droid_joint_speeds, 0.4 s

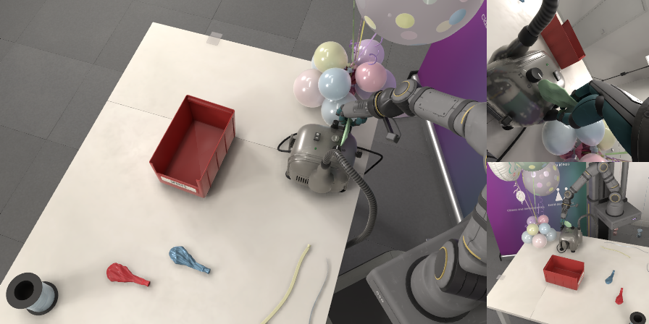R joints 131 19 29 114 41 28 -100, 23 -445 167, -14 -15 -98, 73 -68 0, 7, tips 13 30 104, 18 49 105, 4 50 106. Torso joints 531. Camera 516 20 1184, -17 -42 -89, -90 43 -3

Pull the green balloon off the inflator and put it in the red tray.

[-0.05, -0.20, -0.07, -0.09, -0.11, 0.24, 0.24, 1.00, 0.000, 0.000, 0.000, 0.000, 0.000, 0.000, 0.000, 0.000, 0.000, 0.000]
